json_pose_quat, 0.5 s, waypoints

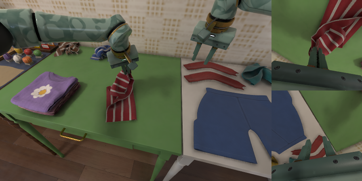R 660 -135 1003, 17 0 -99, 34 94 6, 34. L 643 154 914, 33 -1 -94, -45 88 -16, 3. Base. Head 12 45. Camera 199 17 1254, 69 15 -71, 21 -98 0
{"right": {"position": [0.660, -0.135, 1.003], "rotation": [0.085, 0.173, 0.981, 0.013], "gripper": 0.034}, "left": {"position": [0.643, 0.154, 0.914], "rotation": [0.161, -0.242, 0.956, -0.045], "gripper": 0.003}, "base": [0.000, 0.000, 0.000], "head": [0.209, 0.786]}

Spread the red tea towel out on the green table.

{"left": {"position": [0.686, 0.153, 0.866], "rotation": [0.186, -0.223, 0.955, -0.051], "gripper": 0.002}, "head": [0.209, 0.785]}
